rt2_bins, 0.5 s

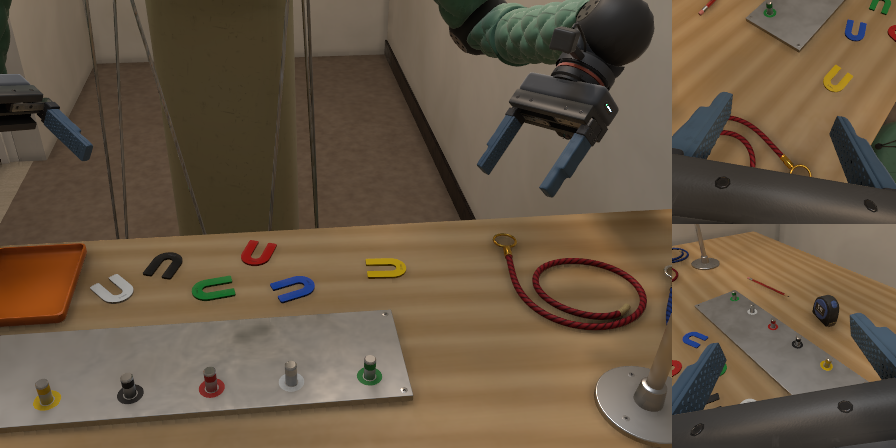R 569 -19 197, 56 78 -28, 82 -48 29, 110. L 439 495 132, 57 -50 -65, -75 -63 -17, 87. Camera 1155 351 532, -82 -8 -56, -10 99 1

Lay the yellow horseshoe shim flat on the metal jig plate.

0 128 128 128 128 128 128 0 139 71 111 164 166 86 135
